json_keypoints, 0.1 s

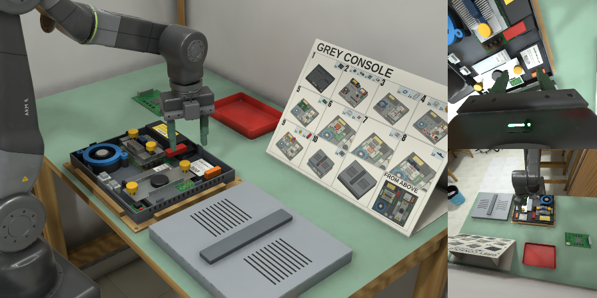R 460 -87 93, 0 -1 -100, 88 -47 0, 60. Base. Camera -286 -892 734, 63 58 -52, 68 -73 0
{"arm": {"points": [459.9, -86.1, 213.1, 424.7, -68.4, 93.0, 494.9, -105.8, 93.2]}, "base": [0.0, 0.0, 0.000]}

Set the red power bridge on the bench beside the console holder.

{"arm": {"points": [471.7, -55.4, 212.7, 434.0, -42.0, 92.8, 508.9, -68.6, 92.7]}, "base": [-0.1, -0.1, 0.000]}
